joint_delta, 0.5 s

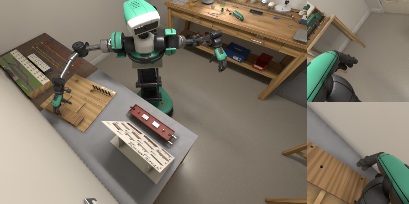R joints 87 90 -81 83 75 -53 28, 504 -621 918, 1 1 -100, 87 -50 0, 95, tips 15 -8 124, 24 102 125, 6 102 125, -10 40 66, -21 39 60. L joints 136 138 -85 131 78 -95 12, 240 539 1029, 0 0 -100, -90 -43 0, 96, tips 15 12 123, 21 -106 124, 4 -106 125, -13 -107 122, -28 -104 102. Torso joints 213. Base. Camera 1071 96 1826, -55 -4 -84, 1 100 -5

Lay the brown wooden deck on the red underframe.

R472471491397551554412501t500500501i500500500m500500500l500500500 B500500500
